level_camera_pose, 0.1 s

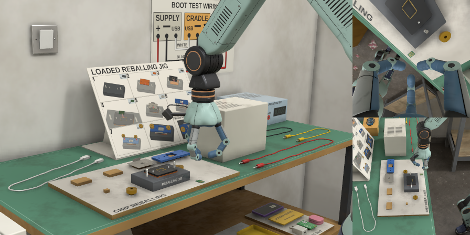R 75 368 1183, 2 100 -1, 48 0 88, 27, tips 0 -21 133, 19 11 132, -19 10 132. Camera 445, 0 22 98, 100 -2 0
R519592546502600499548500588027t500500500i500500500m500500500

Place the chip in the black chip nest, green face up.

R519593546501600499558500582027
